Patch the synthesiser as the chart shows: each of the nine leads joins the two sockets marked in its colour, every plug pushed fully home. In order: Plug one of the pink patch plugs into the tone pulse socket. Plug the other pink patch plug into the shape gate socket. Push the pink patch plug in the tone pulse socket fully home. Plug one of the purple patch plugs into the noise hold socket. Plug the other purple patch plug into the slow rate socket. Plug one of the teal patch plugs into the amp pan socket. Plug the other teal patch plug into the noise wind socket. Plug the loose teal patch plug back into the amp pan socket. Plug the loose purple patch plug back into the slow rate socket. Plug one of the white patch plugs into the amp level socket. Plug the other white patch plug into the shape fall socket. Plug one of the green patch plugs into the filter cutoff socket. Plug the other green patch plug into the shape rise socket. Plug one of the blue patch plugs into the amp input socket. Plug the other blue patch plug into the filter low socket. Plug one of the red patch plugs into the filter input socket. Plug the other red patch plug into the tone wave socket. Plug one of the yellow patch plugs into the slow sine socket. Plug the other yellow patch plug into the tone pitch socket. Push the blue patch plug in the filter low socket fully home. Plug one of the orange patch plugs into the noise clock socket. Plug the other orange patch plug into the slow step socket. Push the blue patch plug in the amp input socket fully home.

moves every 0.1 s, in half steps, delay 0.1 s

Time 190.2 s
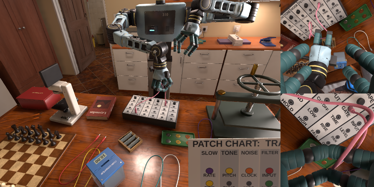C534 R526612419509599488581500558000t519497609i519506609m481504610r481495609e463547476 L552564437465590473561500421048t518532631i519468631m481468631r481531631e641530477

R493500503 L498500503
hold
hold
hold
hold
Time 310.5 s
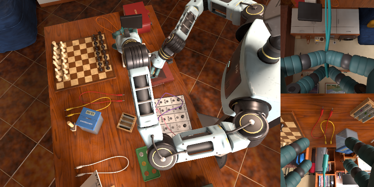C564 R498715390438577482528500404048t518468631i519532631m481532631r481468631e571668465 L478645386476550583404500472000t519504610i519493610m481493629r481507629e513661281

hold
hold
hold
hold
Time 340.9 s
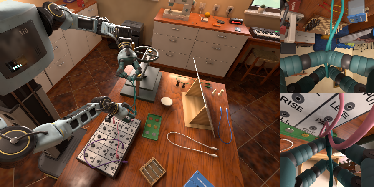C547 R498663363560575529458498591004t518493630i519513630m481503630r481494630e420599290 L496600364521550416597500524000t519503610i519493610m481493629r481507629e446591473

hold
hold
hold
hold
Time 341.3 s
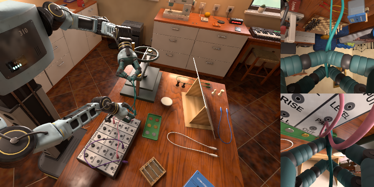C547 R498663363560575529458498591004t518493630i519513630m481503630r481494630e420599290 L496600364521550416597500524000t519503610i519493610m481493629r481507629e446591473

hold
hold
hold
hold
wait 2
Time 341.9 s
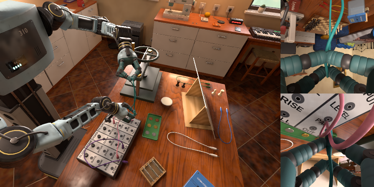C547 R498663363560575529458498591004t518493630i519513630m481503630r481494630e420599290 L496600364521550416597500524000t519503610i519493610m481493629r481507629e446591473

hold
hold
hold
hold
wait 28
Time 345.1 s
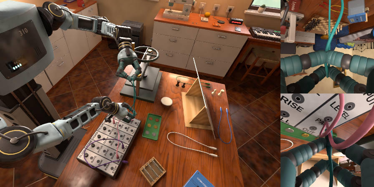C547 R498663363560575529458498591004t518493630i519513630m481503630r481494630e420599290 L496600364521550416597500524000t519503610i519493610m481493629r481507629e446591473

hold
hold
hold
hold
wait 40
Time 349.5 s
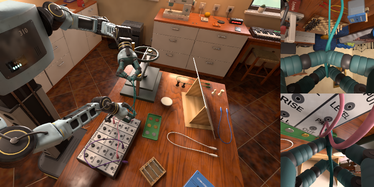C547 R498663363560575529458498591004t518493629i519513630m481503630r481494630e420599290 L496600364521550416597500524000t519503610i519493610m481493629r481507629e446591473

hold
hold
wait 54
R497502501
R497506501501502503500
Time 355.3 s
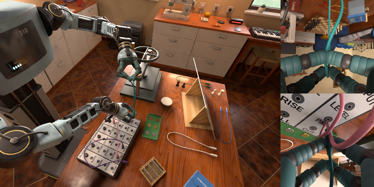C547 R498663363560575529458498591004t518493629i519513630m481503630r481494630e420599290 L496600364521550416597500524000t519503610i519493610m481493629r481507629e446591473

R501506494
R508502484
R511500477
R510498476
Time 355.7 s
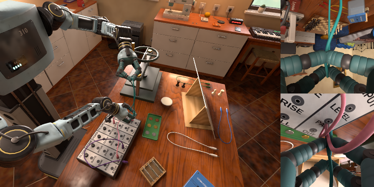C547 R498664363559576529459497591004t518493629i519513630m481503630r481494630e420599290 L496600364521550416597500524000t519503610i519493610m481493629r481507629e446591473

hold
R498496495
R488494510
R480492522
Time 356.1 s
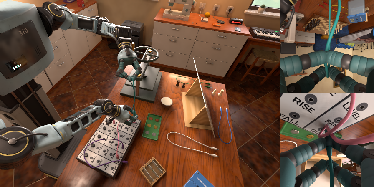C547 R500664360559576529459497591004t518493629i519513630m481503630r481494630e420598289 L496600363521550416597500524000t519503610i519493610m481493629r481507629e446591473

R483492521
R489494513
hold
hold
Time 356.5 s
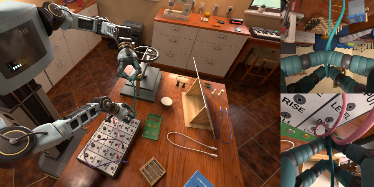C547 R497663363559576529459497591004t518493629i519513630m481503630r481494630e420598289 L496600364521550416597500524000t519503610i519493610m481493629r481507629e446591473

hold
R497502501 L496500498
R499504502499500502500 L496502498
R501506503 L498504499
R500506500 L498506499
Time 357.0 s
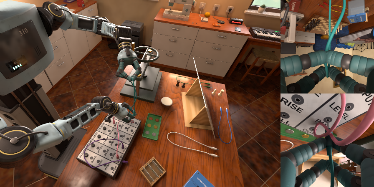C547 R497663363559576529459497591004t518493629i519513630m481503630r481494630e420599290 L496600363521550416597500524000t519503610i519493610m481493629r481507629e446591473

R499508497 L498508499
R496510498 L496510498
R496514498 L496514498
R498518499 L496516500
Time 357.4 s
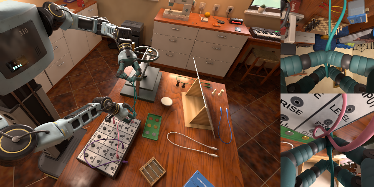C547 R498665363558576528459497591004t518493629i519513630m481503630r481494630e420599291 L496602364521550416597500524000t519503610i519493610m481493629r481507629e445591473

R498520499 L497516501
R498524499 L498514499
R498524499
R497524496 L499504497
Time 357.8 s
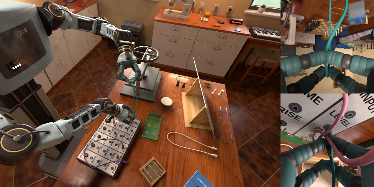C547 R498667364558576529459497591003t518493629i519513630m481503630r481494630e420600292 L496604364521550416597500524000t519503610i519493610m481493629r481507629e445592473

hold
R500520496
hold
hold
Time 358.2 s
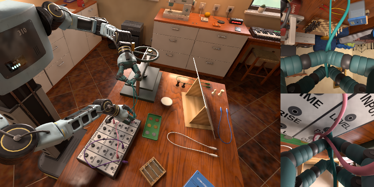C547 R497668363558576529459497591003t517494629i519513630m481503630r481494630e420600292 L496605364521550416597500524000t519503610i519493610m481493629r481507629e445592473

hold
R498506499
R498502499
R498498499
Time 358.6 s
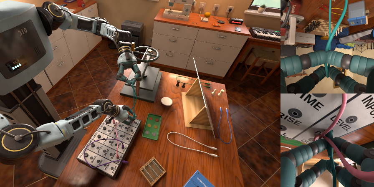C547 R498669363558576529459497591003t517494629i519513630m481503630r481494630e420601292 L496605364521550416597500524000t519503610i519493610m481493629r481507629e445592473

R498496499
R498496499
hold
hold
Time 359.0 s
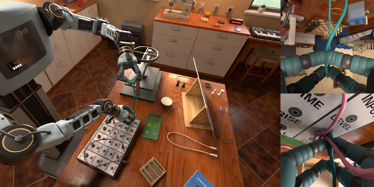C547 R498669363558576528459497591004t518494629i519513631m481503630r481494630e420600292 L496605364521550416597500524000t519503610i519493610m481493629r481507629e445592473

hold
R496496498
hold
hold
hold
